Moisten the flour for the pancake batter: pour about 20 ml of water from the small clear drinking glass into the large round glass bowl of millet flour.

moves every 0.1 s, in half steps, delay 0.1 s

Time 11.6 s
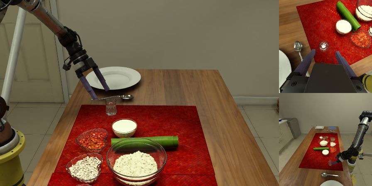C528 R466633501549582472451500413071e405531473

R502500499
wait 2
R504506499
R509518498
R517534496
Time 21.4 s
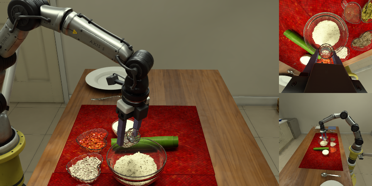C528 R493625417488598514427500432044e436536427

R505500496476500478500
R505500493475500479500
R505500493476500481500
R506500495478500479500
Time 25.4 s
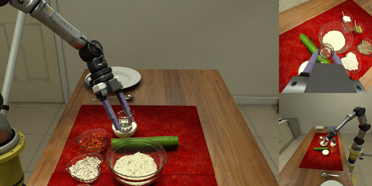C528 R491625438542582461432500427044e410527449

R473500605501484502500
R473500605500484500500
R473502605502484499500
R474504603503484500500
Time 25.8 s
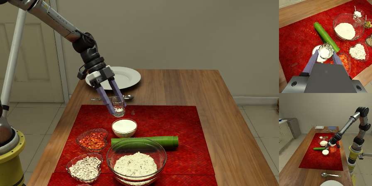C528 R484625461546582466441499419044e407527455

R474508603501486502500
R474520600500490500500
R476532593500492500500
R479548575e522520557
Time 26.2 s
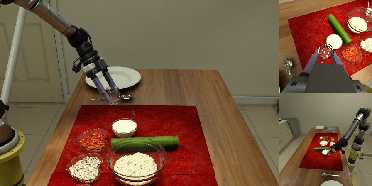C528 R478627483549582471449500414044e407529463

R484558555
R493560535
R495556519
R496548508
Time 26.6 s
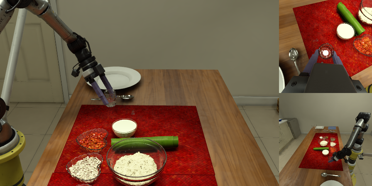C528 R475639496549582472451500413044e412534475

R500538503
R500526500
R500514500
R500506500
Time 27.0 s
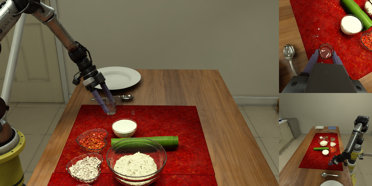C528 R474647497549582472451500413044e415539479

hold
hold
R500500500500498500514
hold
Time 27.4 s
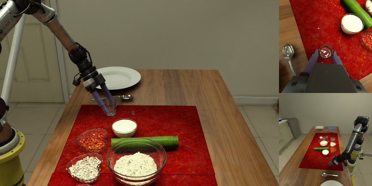C528 R474648497549582472451500413044e415539479

R502500499500500500500
hold
R498496501500500500512
R493490504
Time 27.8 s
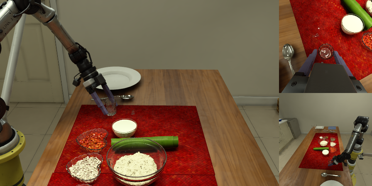C528 R475648497549582472451500413058e415539479

R485476507
R479460512
R474444516500500500510
R472432516
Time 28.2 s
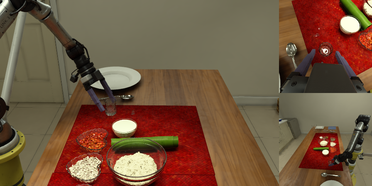C528 R472643499550582472452500413070e412536478

R473426515
R476422512
R481426511
R486434509
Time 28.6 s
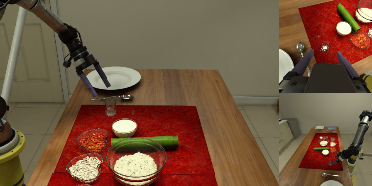C528 R466627502550582473452500412080e404530471

R491448505
R494464502
R497482503
hold
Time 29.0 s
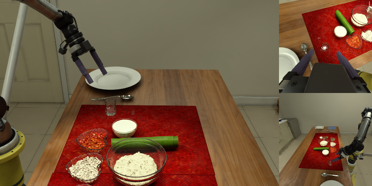C528 R464615503550582473452500412080e400526467

R500498500
hold
hold
hold
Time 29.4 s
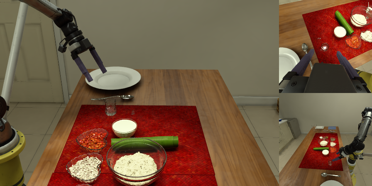C528 R463614503549582472452500413080e399526467

hold
hold
hold
hold
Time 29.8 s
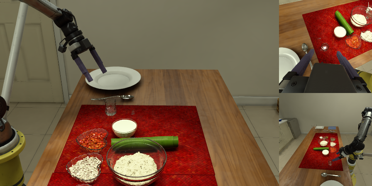C528 R463614503550582472452500413080e399526467

hold
hold
hold
hold
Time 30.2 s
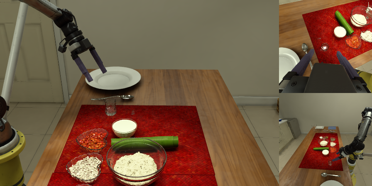C528 R463614503550582472452500413080e400526467

hold
hold
hold
hold
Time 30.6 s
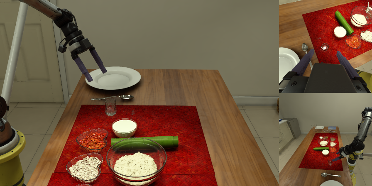C528 R463614503550582472452500413080e400526467

done
